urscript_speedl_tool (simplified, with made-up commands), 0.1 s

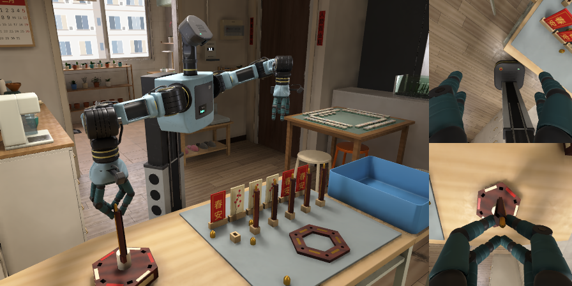R -256 399 691, 1 100 0, -80 1 -60, 7, tips 19 -11 130, 19 12 130, -19 5 128, -19 -5 128. L 292 328 1383, 0 100 0, -37 0 -93, 112, tips 19 66 131, 19 -66 131, -19 -66 131, -19 66 131. Base. Camera 620, 0 32 95, 100 1 0

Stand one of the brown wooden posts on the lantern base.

right: speedl(in_tool([-0.022, 0.168, 0.054, 0.00, 0.00, -0.12]), a=5)
right: rq_move(255)
right: set_thumb([0.000, 0.000, 0.000])
right: set_index([0.000, 0.000, 0.000])
right: set_middle([0.000, 0.000, 0.000])
right: set_ring([0.000, 0.000, 0.000])
left: speedl(in_tool([0.000, 0.000, 0.000, 0.00, 0.00, 0.00]), a=5)
left: rq_move(0)
left: set_thumb([0.000, 0.000, 0.000])
left: set_index([0.000, 0.000, 0.000])
left: set_middle([0.000, 0.000, 0.000])
left: set_ring([0.000, 0.000, 0.000])
set_base([0.000, 0.000, 0.00])
